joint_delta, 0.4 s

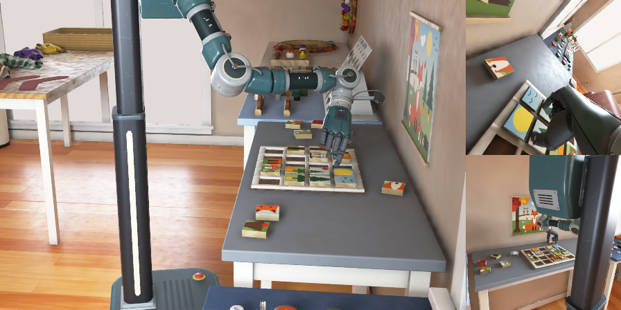R joints 20 31 -16 74 1 -108 102, 458 -415 62, -16 5 -99, -25 -97 -1, 33, tips 15 14 124, 15 80 126, 6 43 74, -10 40 65, -21 39 59. Torso joints 856. Base. Camera -55 -1941 589, 14 94 -31, 99 -15 0

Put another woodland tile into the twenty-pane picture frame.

R315603603639564550510508t500495500i500505500m500500500r500500501l500500501 B500500500
